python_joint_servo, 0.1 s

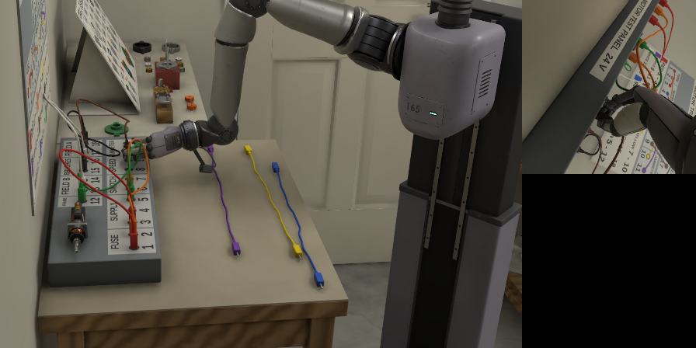R joints 123 36 -23 112 -9 78 -71, 447 -501 950, 33 -90 -28, 94 30 15, 7, tips 10 29 104, 19 48 106, 7 50 105, -8 35 49. Torso joints 817. Base. Camera 1588 753 1700, -71 -56 -42, -64 77 5
arm.servo_j([2.152, 0.635, -0.407, 1.956, -0.165, 1.368, -1.234])
arm.gripper.move(0.007)
arm.move_thumb(0.010, 0.029, 0.104)
arm.move_index(0.019, 0.048, 0.106)
arm.move_middle(0.007, 0.050, 0.105)
arm.move_ring(-0.008, 0.035, 0.049)
torso.move(0.817)
base.move(0.000, 0.000, 0.000)

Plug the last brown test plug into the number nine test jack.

arm.servo_j([2.116, 0.678, -0.385, 1.922, -0.197, 1.370, -1.186])
arm.gripper.move(0.000)
arm.move_thumb(0.021, 0.070, 0.077)
arm.move_index(0.015, 0.025, 0.093)
arm.move_middle(0.004, 0.030, 0.093)
arm.move_ring(-0.008, 0.036, 0.047)
